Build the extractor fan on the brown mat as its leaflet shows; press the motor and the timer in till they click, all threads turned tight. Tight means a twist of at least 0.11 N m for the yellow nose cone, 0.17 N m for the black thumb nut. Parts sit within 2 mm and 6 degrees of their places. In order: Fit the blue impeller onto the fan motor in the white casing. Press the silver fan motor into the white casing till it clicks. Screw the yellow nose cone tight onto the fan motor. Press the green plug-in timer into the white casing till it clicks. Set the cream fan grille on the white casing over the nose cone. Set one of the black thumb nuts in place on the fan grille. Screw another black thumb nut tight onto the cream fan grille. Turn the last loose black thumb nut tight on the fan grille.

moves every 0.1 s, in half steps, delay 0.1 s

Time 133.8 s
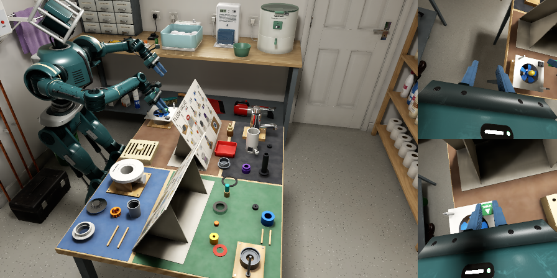C535 R447713610560579488479501402023e378663551 L437690680564575485477501403040e374670755

R502508501
R500502500500500500500
hold
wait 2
R503500499498500499500
R506500500496502499500
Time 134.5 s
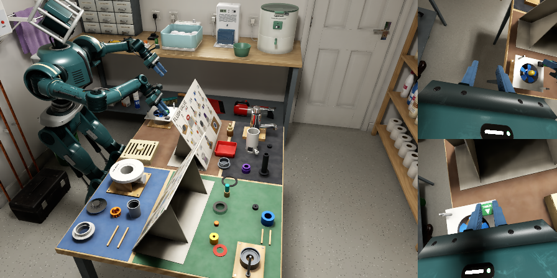C535 R447715610560579487479500402023e378664552 L437690680564575485477501403040e374670755

R506502500
R504506499
R501510498
R500510500
R500510500
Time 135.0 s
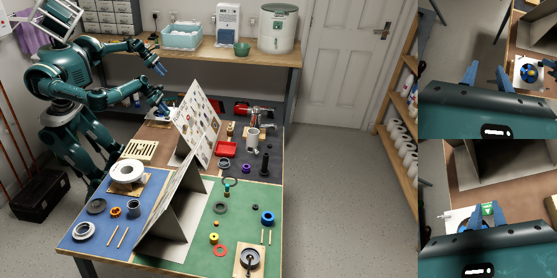C535 R448716610560578485478498402023e379665553 L437690680564575485477501403040e374670755

R500510500
R500510500
R500510500
R501510498
hold
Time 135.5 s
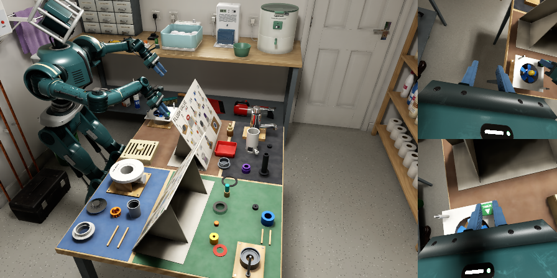C535 R448719610561578486478499402023e379666553 L437690680564575485477501403040e374670755

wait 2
R501510498
R501516498
R501520498
R501524498
R501528496
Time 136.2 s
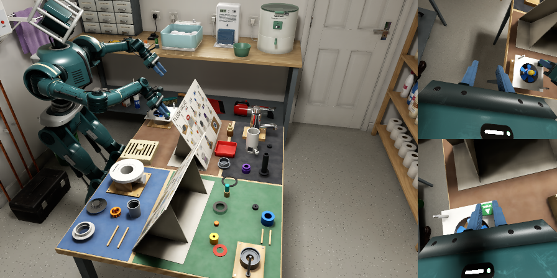C535 R448719610561578486479499402023e379666553 L437690680564575485477501403040e374670755

R501532496499502502500
R501532496
R501534496
hold
R503504499499500502500
